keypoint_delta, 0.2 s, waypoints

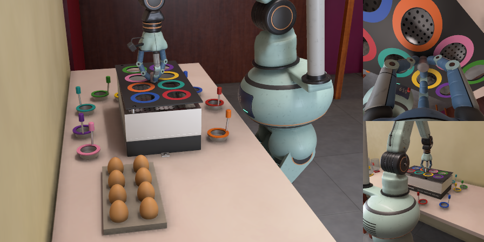R -95 474 1426, 0 100 -1, -29 1 96, 18, tips 0 -18 146, 14 8 146, -14 9 145. Base. Camera 655, 0 41 91, 100 1 0

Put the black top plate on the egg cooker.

R501519500495500513504500485t500518490i480486486m519489488 B500500500
